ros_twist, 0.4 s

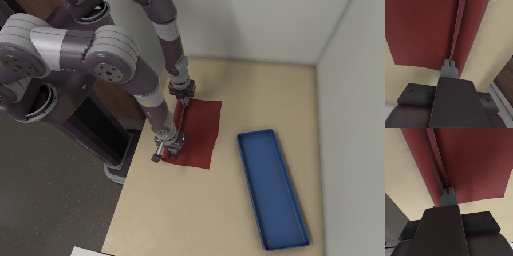R 390 -132 22, 0 0 -100, 100 1 0, 2. L 380 87 34, 0 0 -100, -100 -2 0, 2. Base. Camera 616 -419 826, -20 43 -88, 97 23 -11

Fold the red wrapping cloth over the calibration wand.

right_twist: {linear: {x: 0.000, y: 0.000, z: 0.000}, angular: {x: 0.00, y: 0.00, z: 0.00}}
right_gripper: {position: 0.016}
left_twist: {linear: {x: 0.000, y: 0.000, z: 0.001}, angular: {x: 0.00, y: 0.00, z: 0.00}}
left_gripper: {position: 0.016}
cmd_vel: {linear: {x: 0.000, y: 0.000}, angular: {z: 0.000}}
